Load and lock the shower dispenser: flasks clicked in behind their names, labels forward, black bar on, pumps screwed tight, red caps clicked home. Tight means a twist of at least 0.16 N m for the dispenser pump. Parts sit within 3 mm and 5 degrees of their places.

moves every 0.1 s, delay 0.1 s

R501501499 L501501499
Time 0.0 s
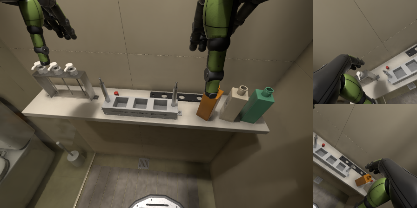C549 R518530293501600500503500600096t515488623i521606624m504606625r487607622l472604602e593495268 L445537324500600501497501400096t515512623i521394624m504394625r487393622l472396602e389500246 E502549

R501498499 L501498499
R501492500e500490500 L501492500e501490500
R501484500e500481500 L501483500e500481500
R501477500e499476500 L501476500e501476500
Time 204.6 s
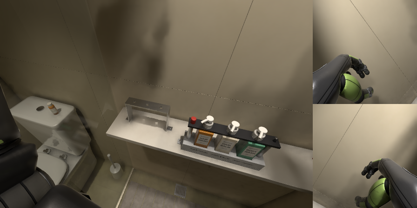C544 R580462302507596526523473593052t515513624i524581626m506580625r490540566l479539559e586490236 L516469333516596522443527422030t515476624i524431625m506431625r490459566l479461560e446487292 E525544

R499501498 E480498
E451494
E416490
E387486
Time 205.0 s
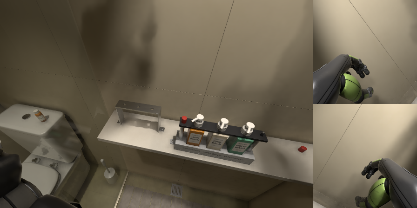C543 R571462311504596527513473595052t515513624i524581626m506580625r490540566l479539559e584490245 L504469334513596523452527416030t515476624i524431625m506431625r490459566l479461560e439487286 E518543

E370484
E368483
E382485
E410488
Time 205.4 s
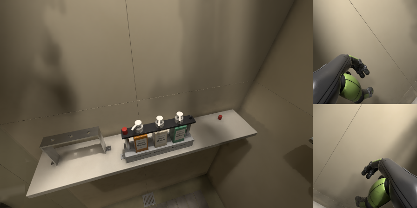C539 R518463334489596525462473589052t515513624i524581626m506580625r490540566l479539559e562492285 L448471321500596527502527404030t515476624i524431625m506431625r490459566l479461560e417489245 E488539

E446493
hold
hold
hold
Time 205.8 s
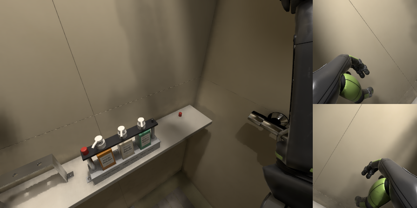C537 R491464335484596522442473577052t515513624i524581626m506580625r490540566l479539559e546492298 L427472305493596526525527407030t515476624i524431625m506431625r490459566l479461560e415490224 E473537

hold
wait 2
R503509502500501500500t500507500i500493500m500493500
R506518506499503500500t500502500i500499500m500499500
R511532513498506500500t501507499i500497499m500497499r500500499l500500499
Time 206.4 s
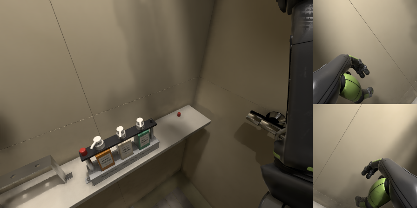C537 R491465336484596522442473577050t515514624i524579626m506579625r490540566l479539559e547493300 L427472305493596526525527407030t515476624i524431625m506431625r490459566l479461560e415490224 E473537

R514543518498509499500t500504500i500494500m500495500r500499500l500499500e530523524
R517551522497511499500i500494500m500495500r500499500e535525522
R518554523496511499500t500503500i500495500m500496500r500500501l500500501e533527519
R517555523496511500500t500503500i500497500m500497500r500501500
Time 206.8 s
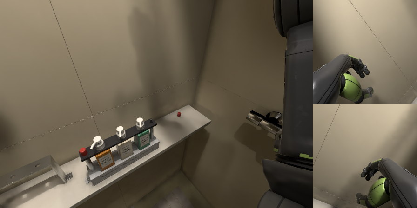C537 R496482343487597521452476584037t515520624i524573626m506573625r490540566l479539559e559503310 L427472305493596526525527407030t515476624i524431625m506431625r490459566l479461560e415490224 E473537

R517555522497511500500i500497500l500501500
R517554522497511499500i500499500
R516554523497511499500t500503500i500497500m500498500
R516554523497511500500t500499500i499500500m499500500e521527507
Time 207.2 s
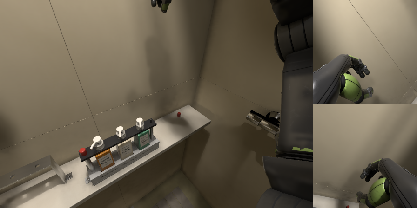C537 R504506354491598518467480592032t515523624i524570626m506570625r490540566l478539560e571517317 L427472305493596526525527407030t515476624i524431625m506431625r490459566l479461560e414490224 E473537

R517555523497511500500t500500501i500501500m500500501e522526504
R517553522497511500500i500501500m500501500
R517554522496511500500t500501500
R517554522497511501500
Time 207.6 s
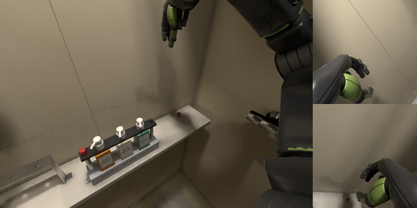C537 R511529364493599514482485597032t515523625i524570626m506570626r490541566l478539559e580529319 L427472305493596526525527407030t515476624i524431625m506431625r490459566l479461560e415490224 E473537

R516554523497511501500
R516554523497511501500e511520500
R516555523497511501500e510521500
R517554522498511501500
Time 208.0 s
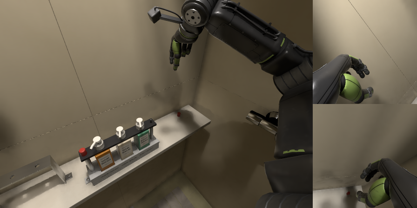C537 R518552375494599510499490599031t515524624i524569626m506570625r490541566l478539559e587540320 L427472305493596526525527407030t515476624i524431625m506431625r490459566l479461560e414490224 E473537

R517554522498511501500
R515552520498510501500
R513551518498509501500
R511548515499507501500
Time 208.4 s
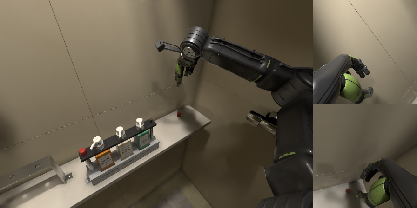C537 R525575385493600507515494599031t515524624i524569626m506570625r490541566l478539559e590549320 L427472304493596526525527407030t515476624i524431625m506431625r490459566l479461560e414490224 E473537

R509546512499506500500
R507543509499505500500
R506542508499505501500e500509500
R507543508499505501500
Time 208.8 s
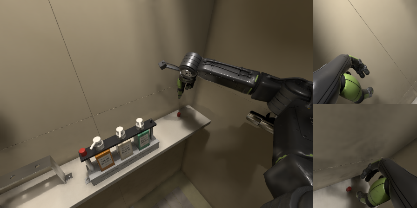C537 R529595391493600505524497597031t515524624i524569626m506570625r490541566l478539559e590556320 L427472304493596526525527407030t515476624i524431625m506431625r490459566l479461560e414490223 E473537

R507542508500504501500
R506541508500504500500
R505537507500504500500
R504528505500503501500
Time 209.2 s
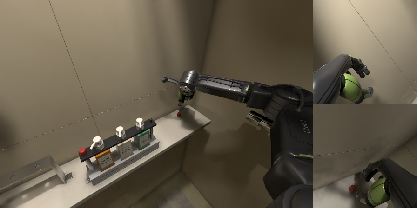C537 R532613395492600504531499595031t515524624i524569626m506570625r490541566l478539559e589561321 L427472304493596526525527407030t515476624i524431625m506431625r490459566l479461560e414490224 E473537

R503517502500502501500
R501509500
hold
R499501499
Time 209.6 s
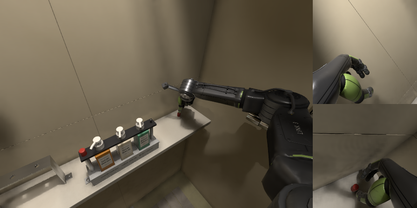C537 R533622397491600504534500594031t515524624i524569626m506570625r490541566l478539559e587564322 L427472304493596526525527407030t515476624i524431625m506431625r490459566l479461560e414490223 E473537

hold
hold
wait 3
R499499498
hold
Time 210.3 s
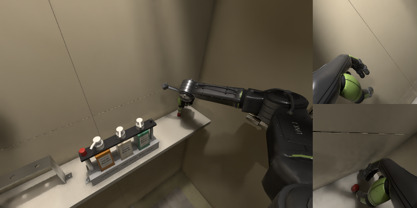C537 R533622397491600504534499594031t515524624i524569626m506570625r490541566l478539559e587564322 L427472304493596526525527407030t515476624i524431625m506431625r490459566l479461560e414490223 E473537

hold
hold
R499506501500500499500
R499512502
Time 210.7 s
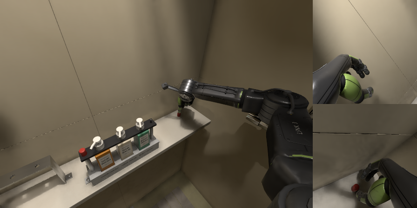C537 R533622397491600504534499594031t515524624i524569626m506570625r490541566l478539559e587564322 L427472304493596526525527407030t515476624i524431625m506431625r490459566l479461560e414490224 E473537

R498517501e493502504
R499518500t500505500i500494500m500495500
R499514499
R500510498i500494500m500495500
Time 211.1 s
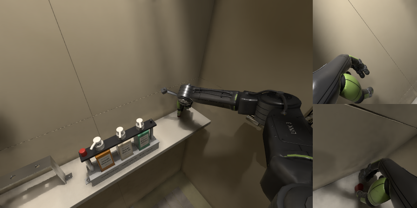C537 R532630398492600504534499594026t515526624i524567626m506568625r490541566l478539559e585566323 L427472304493596526525527407030t515476624i524431625m506431625r490459566l479461560e414490223 E473537

R500505498t500504500i500494500m500495500
Rt500504500i500494500m500495500
Rt500504500i500494500m500495500
Rt500499500i500499500m500495500
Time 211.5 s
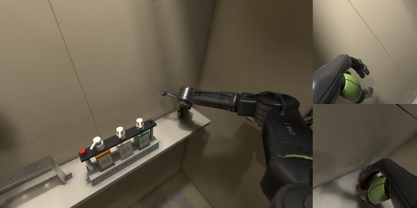C537 R532631398492600504534499594015t515531625i524560626m506562625r490541566l478539559e585567323 L427472304493596526525527407030t515476624i524431625m506431625r490459566l479461560e414490223 E473537

Rt500499500m500495500
Rt500505498i499495498m500499499
R500499499t501511497i499493498m500499498r500500497l501500498
R498494497t500508498i499496499m500501499
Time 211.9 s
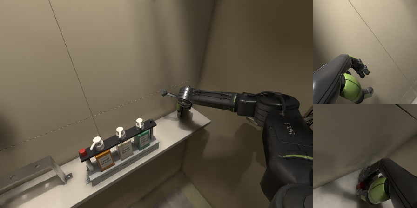C537 R533631398492600504534499594013t515530624i524559626m506558625r490541566l478539559e585567323 L427472304493596526525527407030t515476624i524431625m506431625r490459566l479461560e414490223 E473537

R496487495t501507499i499496499m500499500r500500497l501500497
R494476491t501507498i499495498m500498499r500500497
R492467488500499500500t502508498i499494498m500497499r500500497l500500498
R490460486r500500497l500500498
